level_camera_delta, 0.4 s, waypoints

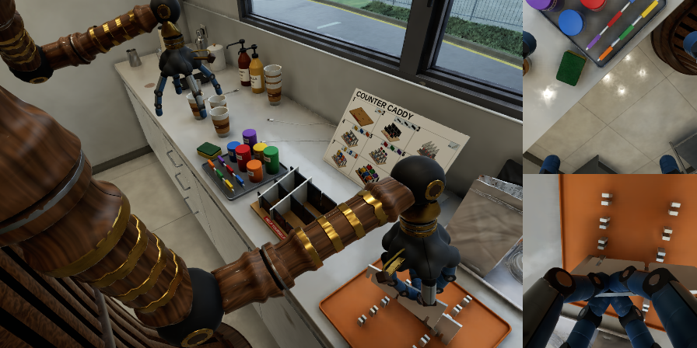R 275 627 316, 18 96 -20, 12 18 98, 5, tips 0 -12 178, 11 -1 177, -1 13 177, -12 2 178. L -287 459 945, 0 100 0, 54 0 -84, 195, tips 0 110 179, 110 0 179, 0 -110 179, -110 0 179. Base. Camera 1641, -6 65 76, 100 9 0

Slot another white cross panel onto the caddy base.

R439460616500443501495t500516489i479503486m503477485r525495484 L500500500500500500500 B500500500
